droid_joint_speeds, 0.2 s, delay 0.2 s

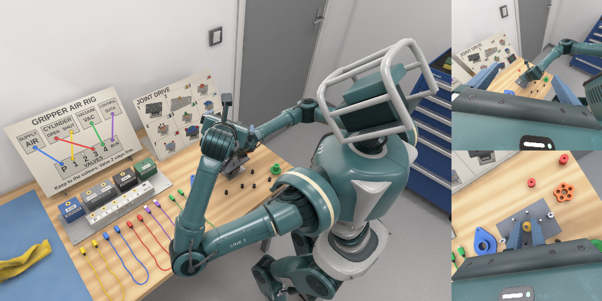R joints 75 -1 -90 87 -137 97 101, 489 62 905, 52 -15 -84, -27 -96 1, 18. L joints 50 67 17 129 -64 87 -1, 317 238 1285, 57 -70 -43, -81 -54 -21, 110. Torso joints 394. Base. Camera -155 669 1818, 53 -46 -71, -64 -76 2

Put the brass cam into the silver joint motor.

[-0.03, 0.00, -0.03, -0.02, -0.03, -0.03, 0.01, 1.00, 0.00, 0.00, 0.00, 0.00, 0.00, 0.00, 0.00, 0.00, 0.000, 0.000, 0.000, 0.00]
